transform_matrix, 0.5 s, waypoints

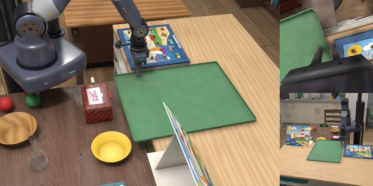R 256 369 21, 0 0 -100, -89 45 0, 30. Base. Camera 1191 -486 1011, -55 51 -66, 66 75 3
matrix: -0.452 -0.892 0.000 0.256 -0.892 0.452 0.003 0.369 -0.003 0.001 -1.000 0.021; gripper: 0.030
base: 0.000 0.000 0.000

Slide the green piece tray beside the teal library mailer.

gripper: 0.000
